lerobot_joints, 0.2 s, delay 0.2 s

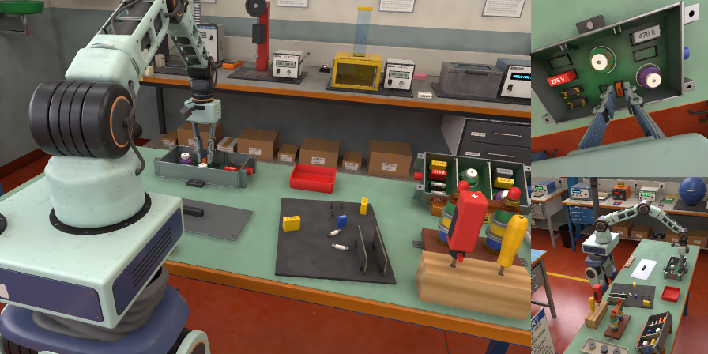R joints -9 61 -1 67 1 52 7, 653 85 42, 0 0 -100, 0 100 0, 20. Torso joints 445. Base. Camera -426 -371 555, 87 20 -45, 24 -97 3
{"j1.pos": -8.5, "j2.pos": 61.4, "j3.pos": -1.4, "j4.pos": 67.0, "j5.pos": 1.4, "j6.pos": 51.5, "j7.pos": 7.2, "grip.pos": 14, "t1.pos": 445.2, "forward.pos": 0.0, "left.pos": 0.0, "turn_left.pos": 0.0}

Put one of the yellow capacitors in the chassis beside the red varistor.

{"j1.pos": -6.8, "j2.pos": 56.0, "j3.pos": -0.8, "j4.pos": 69.8, "j5.pos": 0.7, "j6.pos": 54.0, "j7.pos": 3.6, "grip.pos": 14, "t1.pos": 445.3, "forward.pos": -0.2, "left.pos": -0.2, "turn_left.pos": 0.0}
